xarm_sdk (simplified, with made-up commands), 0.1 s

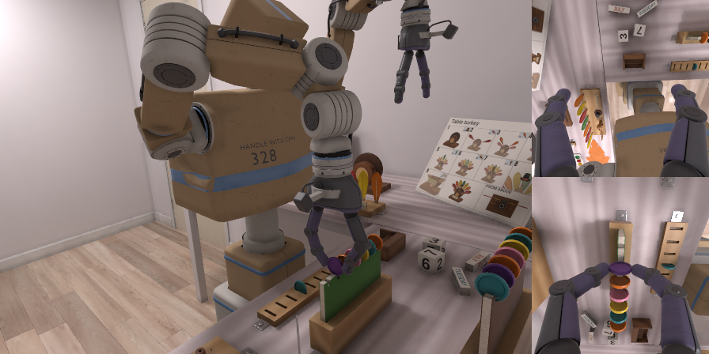R 419 -222 145, 0 0 -100, -100 1 0, 27, tips 0 -22 146, 0 21 147. L 371 173 384, 0 0 -100, 0 -100 0, 126, tips 0 75 146, 0 -74 147. Base. Camera 718 -642 424, -71 66 -25, 70 71 -8
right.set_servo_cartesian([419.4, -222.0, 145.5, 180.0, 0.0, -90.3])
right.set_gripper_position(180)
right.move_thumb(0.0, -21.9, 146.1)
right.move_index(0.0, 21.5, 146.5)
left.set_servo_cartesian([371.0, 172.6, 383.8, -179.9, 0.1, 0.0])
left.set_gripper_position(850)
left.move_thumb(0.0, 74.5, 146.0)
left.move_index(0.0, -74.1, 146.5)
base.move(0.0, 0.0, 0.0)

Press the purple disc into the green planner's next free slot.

right.set_servo_cartesian([419.5, -221.6, 140.0, 180.0, 0.0, -90.4])
right.set_gripper_position(80)
right.move_thumb(0.0, -15.4, 144.4)
right.move_index(0.0, 12.1, 143.9)
left.set_servo_cartesian([371.0, 172.6, 383.9, -180.0, 0.2, 0.0])
base.move(0.2, 0.1, 0.0)
